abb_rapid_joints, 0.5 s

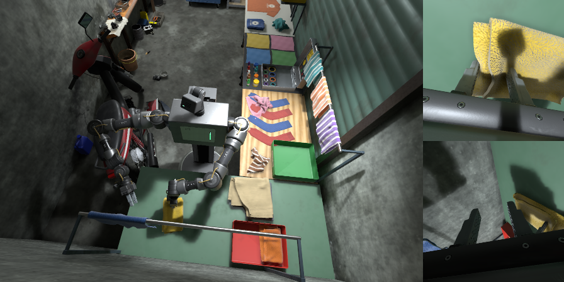R joints 80 80 -104 121 -4 -14 5, 552 -362 984, 78 43 -45, -50 0 -87, 45. L joints 79 -17 -101 66 -69 -17 93, 501 -146 820, 20 -14 -97, 96 21 17, 45. Torso joints 733. Base. Camera 769 122 2278, -48 -3 -88, -9 100 2
T_ROB_R: MoveAbsJ [79.6,80.2,-104.0,120.8,-4.1,-14.4,5.4], vmax, fine, tool0;
T_ROB_R: g_MoveTo 44.9;
T_ROB_L: MoveAbsJ [79.3,-17.1,-101.2,66.3,-69.1,-16.9,93.2], vmax, fine, tool0;
T_ROB_L: g_MoveTo 45.3;
Set_torso [733.3];
Set_base [0.0,0.0,0.0];

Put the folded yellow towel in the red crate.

T_ROB_R: MoveAbsJ [79.6,80.2,-104.0,120.6,-4.1,-14.3,5.4], vmax, fine, tool0;
T_ROB_L: MoveAbsJ [79.4,-18.1,-103.7,67.8,-68.6,-23.0,95.1], vmax, fine, tool0;
T_ROB_L: g_MoveTo 27.4;
